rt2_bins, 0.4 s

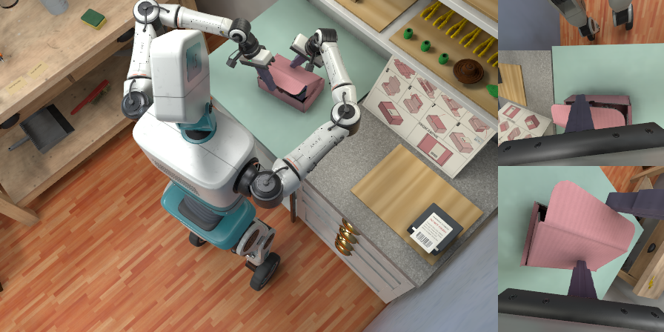R 573 22 117, 0 47 -88, -17 87 47, 0. L 434 24 145, 0 -42 -91, 1 91 -42, 0. Base. Camera -258 -545 1530, 26 30 -92, 58 -81 -10

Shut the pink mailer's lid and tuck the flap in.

0 128 128 128 128 128 128 255 136 129 110 128 129 128 255 128 128 128
